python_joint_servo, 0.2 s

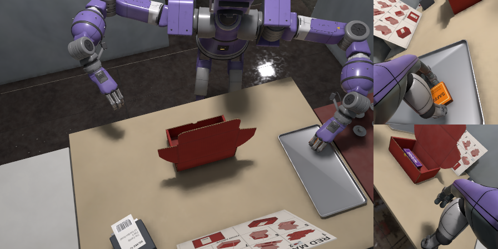R joints 71 105 -34 101 130 -66 -49, 412 -430 973, 0 0 -100, 69 72 0, 75, tips 15 2 124, 21 91 125, 4 91 125, -13 93 122. L joints 105 90 -85 98 115 -48 -47, 464 408 819, 0 0 -100, -73 68 -1, 40, tips 15 -16 124, 21 -71 125, 4 -71 125, -13 -71 121. Torso joints 319. Base. Camera 1065 -63 1889, -51 -6 -86, -9 100 -2
right.servo_j([1.244, 1.838, -0.599, 1.763, 2.266, -1.153, -0.859])
right.gripper.move(0.075)
right.move_thumb(0.015, 0.002, 0.124)
right.move_index(0.021, 0.091, 0.125)
right.move_middle(0.004, 0.091, 0.125)
right.move_ring(-0.013, 0.093, 0.122)
left.servo_j([1.839, 1.564, -1.479, 1.712, 2.009, -0.843, -0.824])
left.gripper.move(0.040)
left.move_thumb(0.015, -0.016, 0.124)
left.move_index(0.021, -0.071, 0.125)
left.move_middle(0.004, -0.071, 0.125)
left.move_ring(-0.013, -0.071, 0.121)
torso.move(0.319)
base.move(0.000, 0.000, 0.000)

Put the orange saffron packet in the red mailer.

right.servo_j([1.245, 1.839, -0.600, 1.763, 2.268, -1.153, -0.860])
right.move_ring(-0.013, 0.092, 0.122)
left.servo_j([1.858, 1.573, -1.449, 1.725, 1.993, -0.889, -0.789])
left.gripper.move(0.025)
left.move_thumb(0.017, -0.034, 0.121)
left.move_index(0.020, -0.060, 0.124)
left.move_middle(0.004, -0.067, 0.124)
left.move_ring(-0.013, -0.069, 0.121)
